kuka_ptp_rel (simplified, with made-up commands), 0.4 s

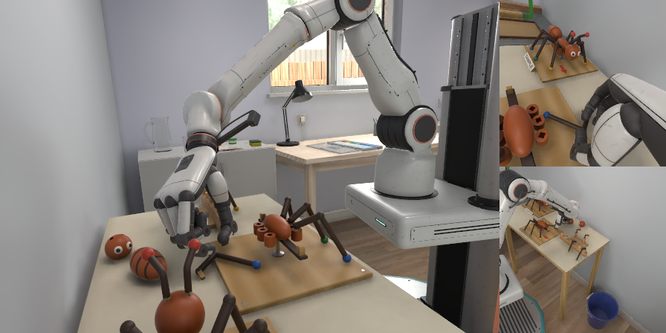R joints -10 26 103 41 55 -88, 587 268 738, -26 21 -94, 61 79 1, 7, tips 24 46 155, 25 87 157, 8 62 106, -14 57 94, -30 56 85. Torso joints 315. Base. Camera 582 763 992, -12 -97 -21, -99 13 -5

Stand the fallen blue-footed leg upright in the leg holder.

PTP_REL {A1 -0.79, A2 0.34, A3 1.80, A4 2.46, A5 -2.98, A6 -0.93}
GRIP(3.7)
SET_thumb({thumb_x -0.4, thumb_y 4.0, thumb_z -1.3})
SET_index({index_x 0.1, index_y -2.4, index_z -1.2})
SET_middle({middle_x 0.0, middle_y -0.2, middle_z -2.4})
SET_ring({ring_x 0.1, ring_y -0.1, ring_z -2.2})
SET_little({little_x 0.3, little_y 0.2, little_z -1.4})
